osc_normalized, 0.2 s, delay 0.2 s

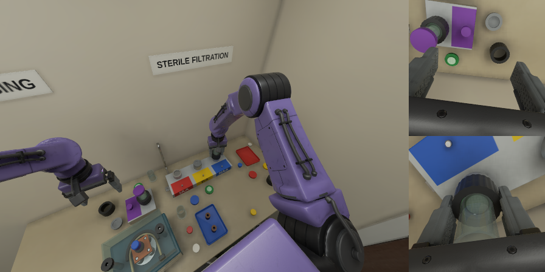R 524 -350 84, 1 0 -100, 35 94 0, 55. L 472 160 232, 0 0 -100, 7 100 0, 94. Base. Camera 123 -41 695, 63 -36 -69, -50 -87 0

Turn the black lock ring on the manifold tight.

[0.001, 0.000, 0.000, 0.007, 0.012, -0.629, -0.03, 0.000, 0.000, 0.000, 0.000, 0.000, 0.000, -1.00, 0.000, 0.000, 0.000]
